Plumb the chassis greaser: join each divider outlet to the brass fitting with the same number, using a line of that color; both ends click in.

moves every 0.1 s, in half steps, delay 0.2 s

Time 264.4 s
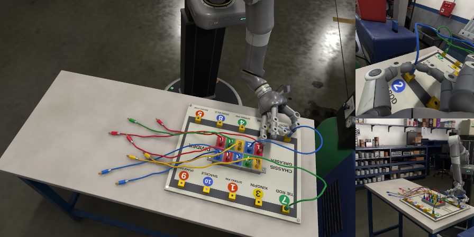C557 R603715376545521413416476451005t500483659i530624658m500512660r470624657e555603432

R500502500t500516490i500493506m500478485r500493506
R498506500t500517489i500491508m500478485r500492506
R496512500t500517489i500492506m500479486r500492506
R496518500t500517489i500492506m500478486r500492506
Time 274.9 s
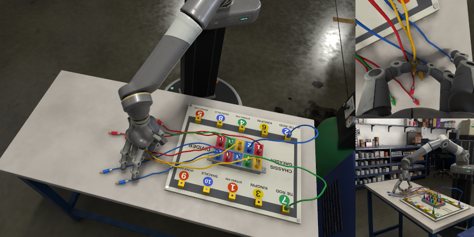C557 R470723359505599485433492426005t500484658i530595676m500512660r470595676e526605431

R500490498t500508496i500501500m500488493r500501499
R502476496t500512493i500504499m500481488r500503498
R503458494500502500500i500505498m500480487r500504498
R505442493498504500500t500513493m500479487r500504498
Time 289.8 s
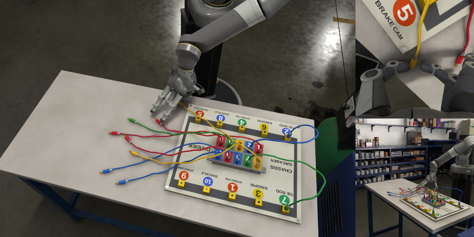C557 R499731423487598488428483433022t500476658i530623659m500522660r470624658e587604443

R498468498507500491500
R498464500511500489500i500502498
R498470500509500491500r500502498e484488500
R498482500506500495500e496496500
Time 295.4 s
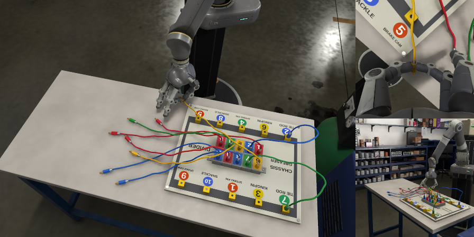C557 R502722420503598479415491448005t500483658i530595676m500511661r470595676e545570456

R502492498498500500500
R504478496494500499500t500510494i500503498m500483489r500503498
R510462495485496492500t500515491m500476483
R516454494476492486500t500516490i500501499m500474482r500502499
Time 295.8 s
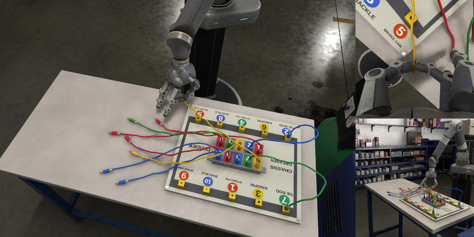C557 R503719419504597475415491448004t500483658i530596676m500511660r470596676e545568459

R525454491468490481500r500499500
R535456488459488476500t500516490i500498501r500498501
R543462487455486473500
R551470485451484469500r500499501
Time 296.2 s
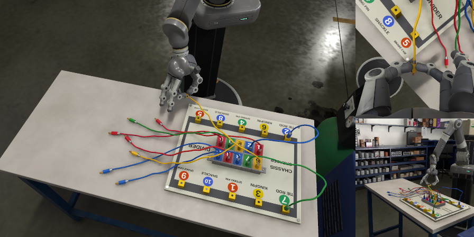C557 R508710417518588456417489445004t500484658i530596675m500511661r470596675e535561468

R558476482448484467500
R564480481450482465500
R568482481452482465500
R574484474456484466500
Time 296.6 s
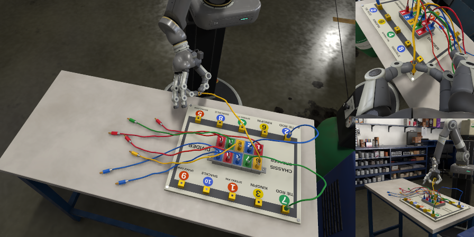C557 R522703413543560432422486439004t500484658i530595676m500511661r470595676e521568462

R583488467463482472500
R591496462476484480500
R596504456487486487500
R602510451493490493500
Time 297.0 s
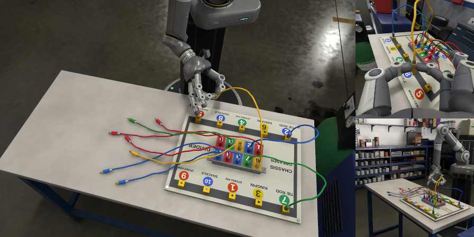C557 R542700405561530427428484433004t500484658i530595676m500511661r470595676e511580452

R601516449
R597520450
R594524454502506500500
R582532459502518500500
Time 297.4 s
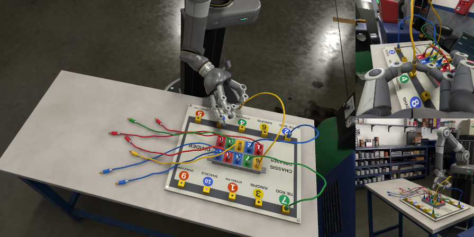C557 R564704393564527428429484431004t500484658i530595676m500511661r470595676e522586443

R571536466500528500500
R557534472500540500500
R544530475500548500500e568536473
R536522478502550500500e558532482
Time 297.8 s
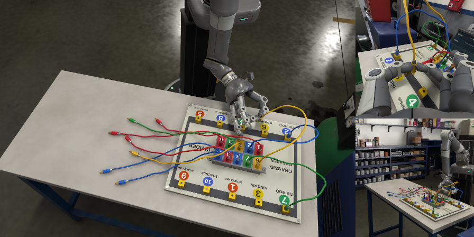C557 R578710385545526415415484450004t500484658i530595676m500511661r470595676e537593436

R530512477502550500500e561522490
R522506482502542502500e539518492
R515502488500528502500e517516492
R505502491500516500500
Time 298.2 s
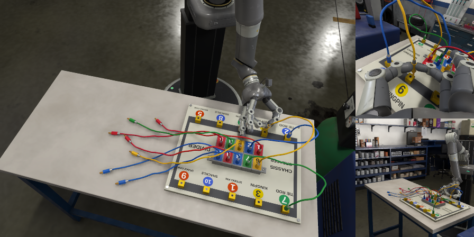C557 R583713380518527405404484477004t500484658i530595676m500511661r470595676e548599433

hold
hold
hold
hold
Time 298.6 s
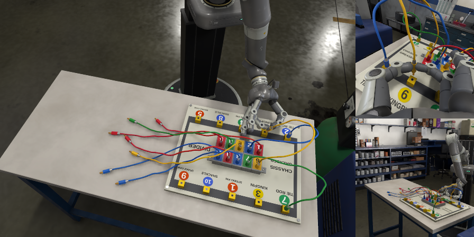C557 R583713379511527404403484484004t500484658i530595676m500511661r470595676e549600432

hold
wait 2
R500508502
R499516506
R499518506
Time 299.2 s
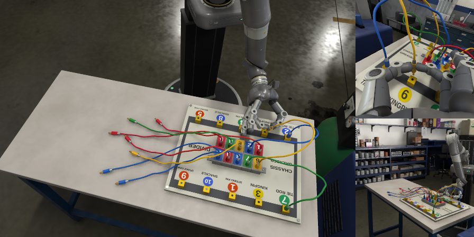C557 R583714379511527404403484484004t500484658i530595676m500511661r470595676e549601432

R498516502
R498512500
R498510502
R497506506
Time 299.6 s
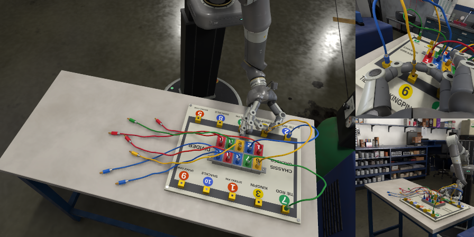C557 R583717380511527404403484484004t500484658i530595676m500511661r470595676e551604431

R495504507
R493504509
R491506511
R491508511
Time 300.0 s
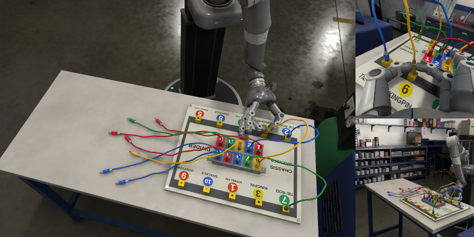C557 R583718381511527404403484484004t500484658i530595676m500511661r470595676e551605430

R493508509
R492506505
hold
R494504505
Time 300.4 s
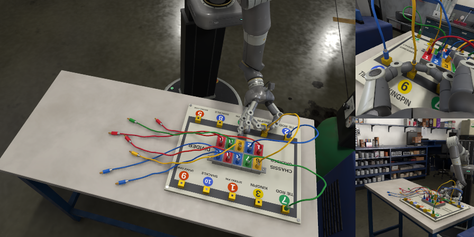C557 R582719382511526404402485484004t500483660i530595676m500511661r470595676e552606430

hold
hold
hold
hold
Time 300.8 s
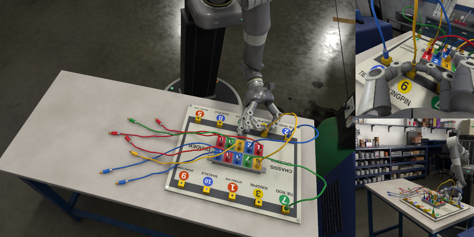C557 R582719382511526404402485484004t500483660i530595676m500510661r470595676e552606430

R496504504
hold
Rt500516489m500477484
R496502502t500508496m500489494
R498500502t500499500m500500501
Rt500498500m500502500
R500500500t500497500m500503500
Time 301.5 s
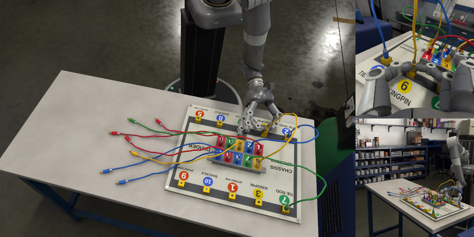C557 R582719382511526404402485484004t500482660i530595676m500510661r470595676e552606430

Rt500496499m500504499
R500498498t500496499i500511494m500506500r500511494
R500496500t500499499i500520489r500518490
R500492500t500501499i500520488m500503500r500520488
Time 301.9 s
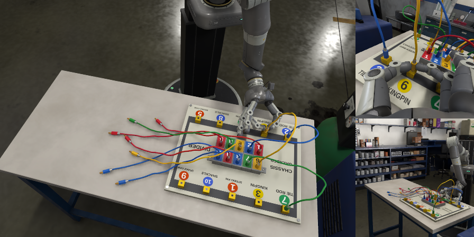C557 R581719382511527404403484484011t500479660i530595676m500514660r470595676e552606430

R502486498t500502499i500518488r500518488
R502482498t500504499i500513490m500497499r500514489
R500486498t500506499m500494499
R500490498
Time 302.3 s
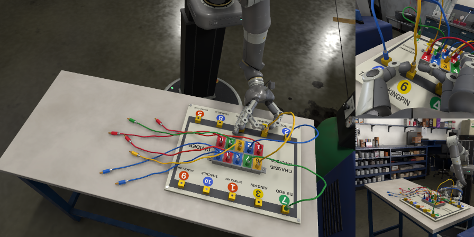C557 R582716382511527404403484484014t500480658i530621660m500517660r470621660e551603431

Rt500505500m500495500
R500496500t500504500m500495500
R500500500t500504500m500495500
Rt500502498i500499501m500495497r500503497
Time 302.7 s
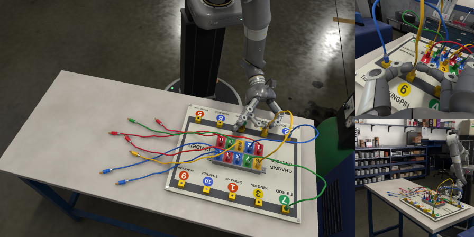C557 R582715382511527404403484484004t500485658i530624657m500512660r470621660e550601432

R500506500t500504497i500497502m500493496r500501499
R500512500i500496503m500492496r500499500
R498516502t500505497i500496504m500492496r500499500
R496520502i500493505m500491496
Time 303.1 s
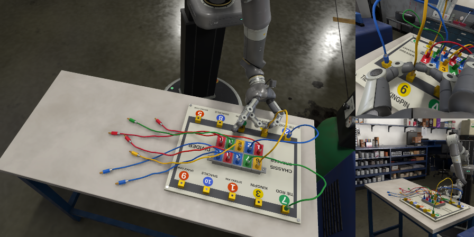C557 R582715382511527404402484484001t500486658i530621660m500510660r470619662e551602432

R498520500t500506497i500493506r500502498e495520490
R498524500m500490495r500503497e497522490
R496526500t500506497i500496503m500489495
R496526498t500507496i500499501m500488494r500504497
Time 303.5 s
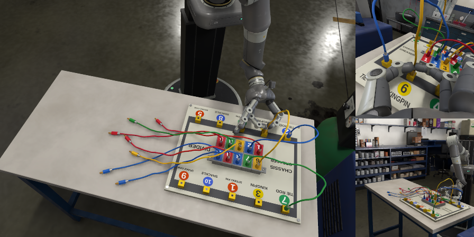C557 R582716382511526404402485485001t500486658i530615665m500510660r470613667e551604431

hold
R500526498t500508496i500499500m500487493r500504497
Ri500501499m500486493r500502498
hold
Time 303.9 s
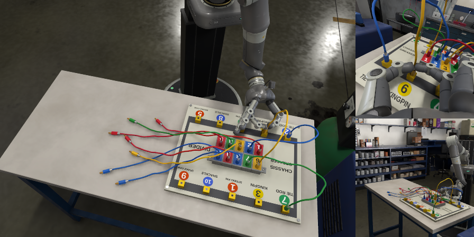C557 R582716382511526404402485484001t500486657i530614666m500510659r470615666e550604431

R500526500t500508496i500497502m500485493r500501499
Rt500509496m500484492r500502498
Rt500509495r500503498
Rt500506496i500501500m500487493
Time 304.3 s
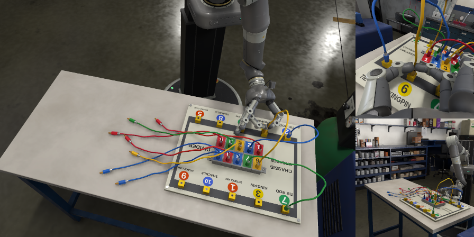C557 R582716381511526404402485485000t500487657i530612667m500510659r470611668e550604431

R500522500t500499499i500508494m500498498r500508494
R498518500t500491501i500512491m500509501r500505496
R498514504t500490501m500511501r500511491
R494506517t500488502i500508493m500512502
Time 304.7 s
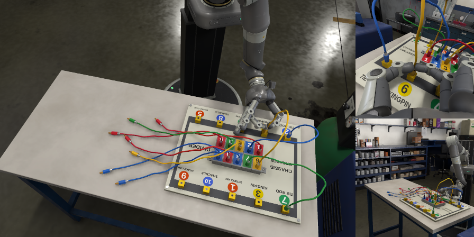C557 R582716381511526404402485484002t500486656i530615665m500511658r470615665e550604431

R489498531t500488503m500506501r500509492
R480484542t500490503
R471464545500498500500t500498501
R463448532500496500500t500502500m500499500r500503497
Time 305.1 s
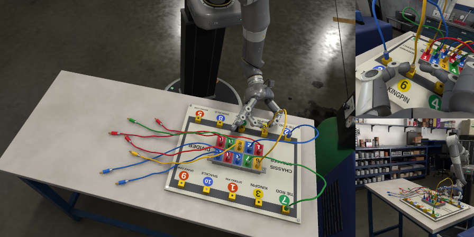C557 R580716386511527404403485484024t500475658i530624658m500522660r470622659e551602432

R463434508498492500500
R455422476498488500500r500504496e427410556
R447416451500486500500e413402575
R425420452500488500500t500501500e418410583
